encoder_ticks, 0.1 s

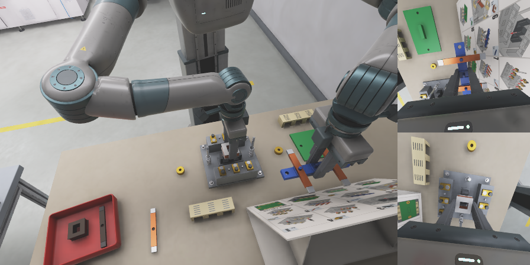R joints 78 35 -100 119 -107 81 7, 487 -130 84, 0 0 -100, -99 17 0, 48. L joints 85 14 -92 77 -95 85 -36, 676 21 158, 0 0 -100, 98 -17 0, 26. Torso joints 828. Base. Camera 851 -314 676, -61 15 -78, 34 94 -9
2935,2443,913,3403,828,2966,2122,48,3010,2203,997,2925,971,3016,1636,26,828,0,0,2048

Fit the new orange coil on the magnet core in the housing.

2928,2442,909,3402,818,2962,2123,36,3011,2203,997,2926,972,3016,1637,14,828,0,0,2048
